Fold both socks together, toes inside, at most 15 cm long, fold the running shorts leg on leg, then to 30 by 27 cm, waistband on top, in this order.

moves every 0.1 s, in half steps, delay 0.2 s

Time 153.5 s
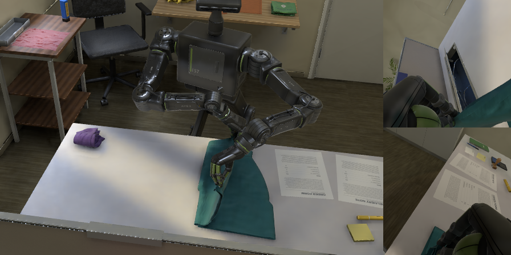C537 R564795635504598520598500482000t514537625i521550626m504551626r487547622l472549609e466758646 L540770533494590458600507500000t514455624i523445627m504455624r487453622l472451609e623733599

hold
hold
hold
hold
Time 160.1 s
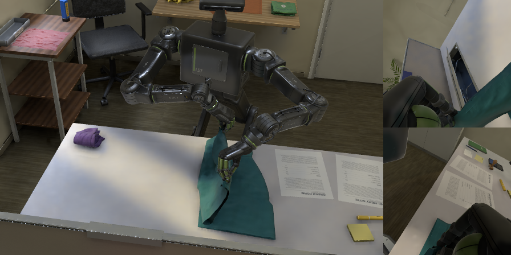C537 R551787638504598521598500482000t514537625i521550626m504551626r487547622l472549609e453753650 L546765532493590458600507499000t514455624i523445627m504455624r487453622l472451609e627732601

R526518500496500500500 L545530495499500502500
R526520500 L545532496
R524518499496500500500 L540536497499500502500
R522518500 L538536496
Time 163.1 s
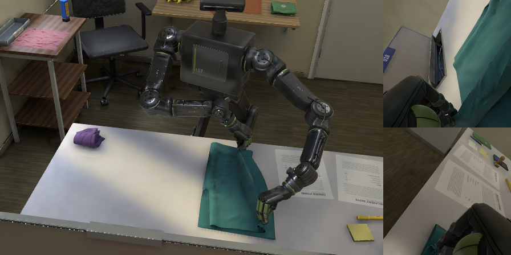C537 R568807635501600508598500483000t513539625i521548625m503551626r487547622l472549609e470765650 L579805527485589458599516500000t514454623i523445627m504454624r487453622l472451609e637746611

R490478504504500500500 L483458506
R490476504 L480454507501500496500
R488474504503500499500 L476452505e499474491
R485472505504502500500 L472450506499500497500e497478490
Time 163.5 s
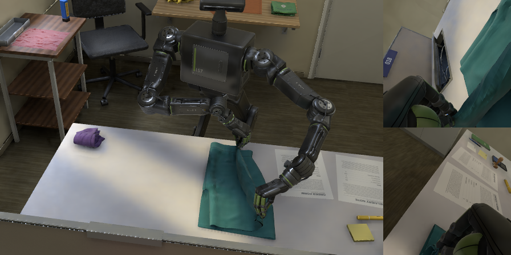C537 R566804635502599510599500483000t513539625i521548625m503551626r487547622l472549609e468763649 L576797527487590458599514500000t514454623i523444627m504454624r487453622l472451609e638742611

R483472504504502500500 L469446507499500497500e497482492
R481472505504500500500 L467444508500500496500
R479470504 L464442509
R478468506504500500500 L457442511501500498500
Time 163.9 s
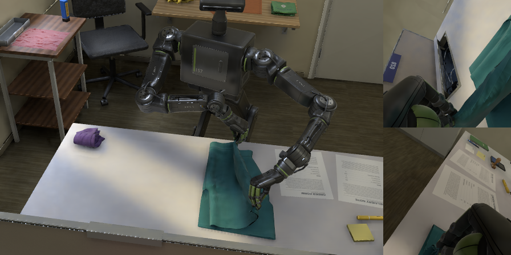C537 R563798636502599513598500482000t513539625i521548625m503551626r487547622l472549609e465761648 L570787528489590458599512500000t514454623i523444627m504454624r487453622l472451609e637737609

R476470505504500500500 L453442509501500498500
R474472505504500500500 L451444510499500497500
R472472506504500500500 L450444512499500497500
R469472507503500499500 L448446511499500497500
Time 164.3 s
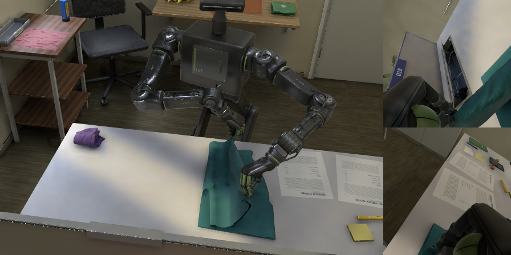C537 R558791637503599516598500482000t513539625i521548625m503551626r487547622l472549609e460758649 L559773530491590458600509500000t514454623i523444627m504454624r487453622l472451609e634734606

R471474508503500499500 L444448512
R468476509504500500500 L441450513501500498500
R467476508504500500500 L439452512501500498500
R465480507503500499500 L439460512e460478475
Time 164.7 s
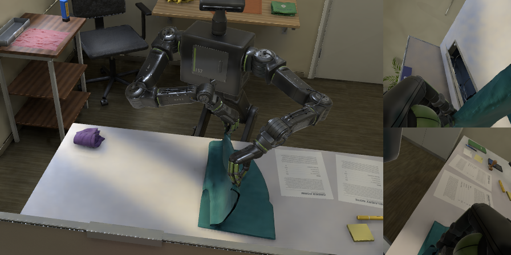C537 R551785638503598519598500482000t513539625i521548625m503551626r487547622l472549609e455756650 L547762532493590458600508500000t514454623i523444627m504454624r487453622l472451609e627731601

R464484509503500499500 L436468513
R464490509 L436480513498500499500
R467496508 L436490513
R467500508 L437494511
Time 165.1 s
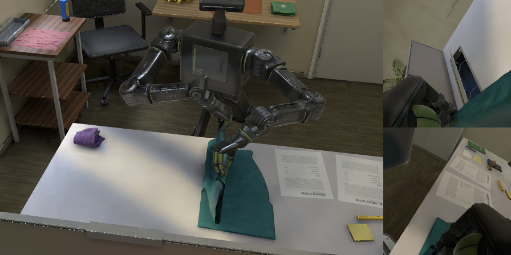C537 R544782639504598520598500482000t513539625i521548625m503551626r487547622l472549609e448755653 L535756534493590458600507500000t514454623i523444627m504454624r487453622l472451609e619728596

R468500509 L437496511
R469500507 L439498512
R471500508 L443498514
R474500507 L448498511
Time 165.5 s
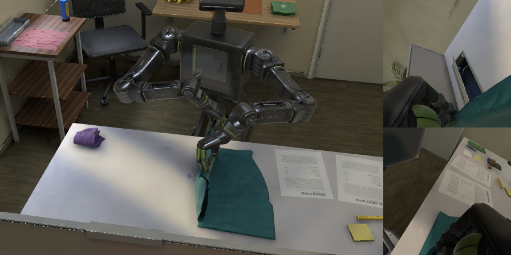C537 R537782640504598520598500482000t513539625i521548625m503551626r487547622l472549609e442755658 L521756536493590458600507500000t514454623i523444627m504455624r487453622l472451609e609728593

R478500506 L455500510
R480506507 L461508510
R483510506 L467516508
R485514505 L471522508
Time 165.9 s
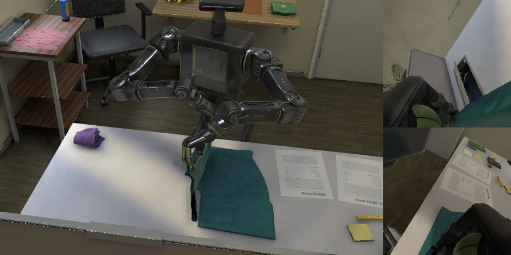C537 R532783641504598520598500482000t513539625i521548625m503551626r487547622l472549609e438755661 L510756538493590458600507499000t514453623i523444627m504455624r487453622l472451609e601728591

R487516506 L476524505e482504497
R490516504 L481524505
R494512504 L487520506
R501506503 L499512504
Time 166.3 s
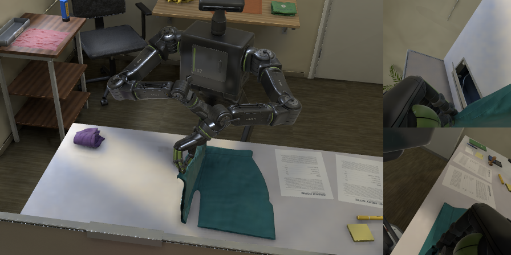C537 R528786642504598520598500482000t513539625i521548625m503551626r487547622l472549609e436757664 L504762539493590458600507499000t514453623i523444627m504455624r487453622l472451609e598729590

R510502502 L511502500
R517500500 L520498499
R520500497 L526498500
R522500498 L529498499
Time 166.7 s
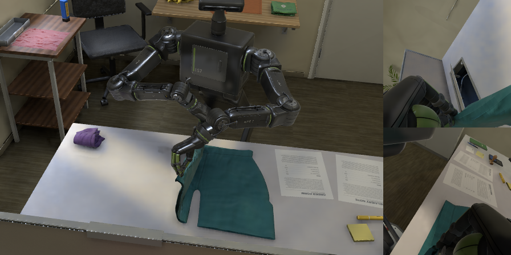C537 R530788642504598520598500482000t513539625i521548625m503551626r487547622l472549609e437758664 L505764539493590457600507499000t514453623i523444627m504455624r487453622l472451609e599731591

R526500500 L529498497
R527500498 L532496496
R529500497 L536496497
R529500497500500500500 L538498498
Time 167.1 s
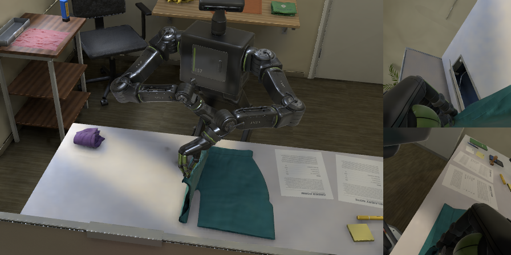C537 R535789641504598520598500482000t513539625i521548625m503551626r487547622l472549609e442758660 L511765538493590457600507499000t514453623i523444627m504455624r487453622l472451609e605731592

R531500498 L536498497
R531500498 L536498497
R529500497 L536498497
R529500499 L536498497
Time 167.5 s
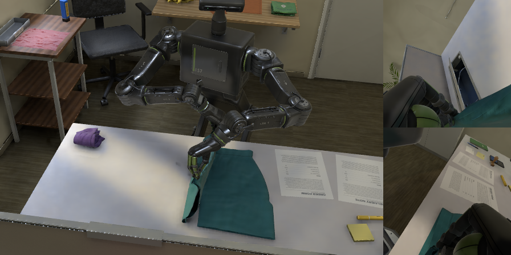C537 R542789640503598521598500482000t513539625i521548625m503551626r487547622l472549609e448759656 L519765537493590457600507499000t514453623i523444627m504455624r487453622l472451609e611732593

R529500499 L534496496
R527500498 L534496496
R527500498 L531498498
R524500499e520494487 L529498499
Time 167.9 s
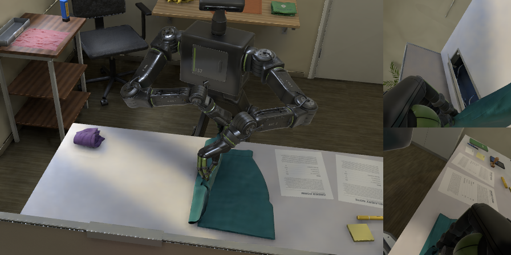C537 R548789638503598521598500482000t513539625i521548625m503551626r487547622l472549609e453759653 L527765535493590457600507499000t514453623i523444627m504455624r487453622l472451609e616732595

R520498499 L524498499
R515498500 L520496499
R513500501 L515496500
R507498503 L508496501
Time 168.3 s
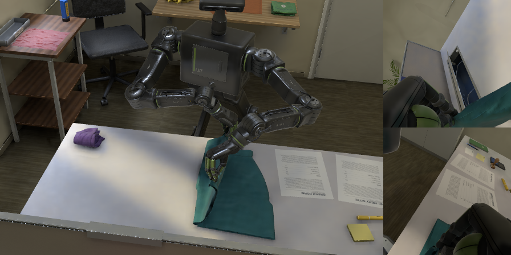C537 R554790637503598521598500482000t513539625i521548625m503551626r487547622l472549609e457758650 L534765534493590457600507500000t514453623i523444627m504455624r487453622l472451609e620732597

hold
R499498502
hold
hold
